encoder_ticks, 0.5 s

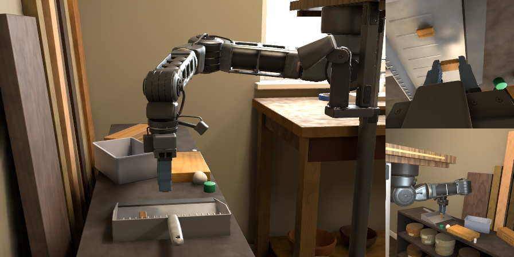R joints 21 96 -99 94 -84 81 -109, 838 220 75, 0 0 -100, 2 -100 0, 33. Torso joints 271. Camera 892 1190 422, -12 -97 -22, -99 12 0
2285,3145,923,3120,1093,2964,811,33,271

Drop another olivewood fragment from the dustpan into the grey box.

2410,3174,955,3107,1125,3000,613,0,271
